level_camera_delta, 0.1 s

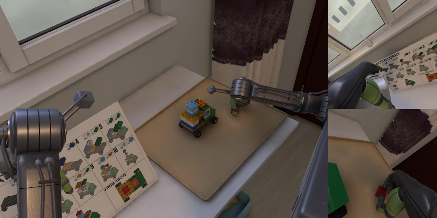R 212 829 863, 0 100 0, 27 0 96, 9, tips 17 30 106, 18 63 107, 6 44 70, -10 40 63, -21 40 56. L -278 469 338, 0 100 0, 84 0 -54, 96, tips 15 12 123, 21 -106 124, 4 -106 125, -13 -107 122, -28 -104 102. Base. Camera 835, -6 67 74, 100 9 0

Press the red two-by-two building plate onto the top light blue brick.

R500501499500500500491t501508497i501493497m500500497r500500497l501501498 L500500500 B500500500
